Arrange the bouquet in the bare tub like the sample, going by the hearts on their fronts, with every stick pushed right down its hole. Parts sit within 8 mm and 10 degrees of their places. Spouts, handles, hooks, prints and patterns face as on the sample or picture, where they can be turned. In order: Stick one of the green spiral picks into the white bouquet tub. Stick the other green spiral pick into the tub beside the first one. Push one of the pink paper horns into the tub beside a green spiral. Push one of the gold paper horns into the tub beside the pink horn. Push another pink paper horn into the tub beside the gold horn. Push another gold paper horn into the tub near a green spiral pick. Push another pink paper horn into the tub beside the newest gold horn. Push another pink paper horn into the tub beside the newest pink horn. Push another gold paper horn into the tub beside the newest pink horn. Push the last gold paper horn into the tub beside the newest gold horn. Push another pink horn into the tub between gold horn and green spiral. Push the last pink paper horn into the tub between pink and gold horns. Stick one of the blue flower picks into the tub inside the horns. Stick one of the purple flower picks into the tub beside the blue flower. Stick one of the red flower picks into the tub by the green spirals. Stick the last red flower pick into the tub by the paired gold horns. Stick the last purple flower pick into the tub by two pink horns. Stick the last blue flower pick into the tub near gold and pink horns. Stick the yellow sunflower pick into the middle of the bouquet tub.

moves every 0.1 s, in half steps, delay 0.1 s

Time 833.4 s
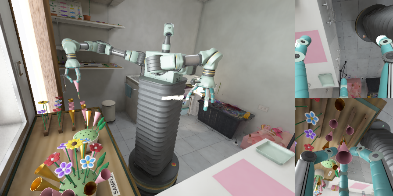C521 R378568480517598487593489535031t500476646i520511646m480512646e403511548 L581566419500600500421500562142t500582647i571459647m429459647e513521425

R546530385487518481500
R546540388487516481500
R548548392487516481500
R549556395484516481500
R550562400484518481500
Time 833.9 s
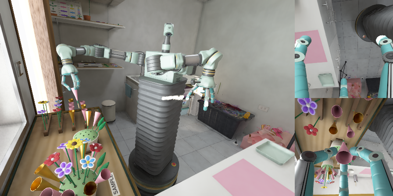C521 R387576454529593475594477525031t500476646i520511646m480512646e405520530 L581566419500600500421500562142t500582647i571459647m429459647e513520425

R549568407484518481500
R547570418487518481500
R540564438489514485500
R529550459491512489500
R518530481
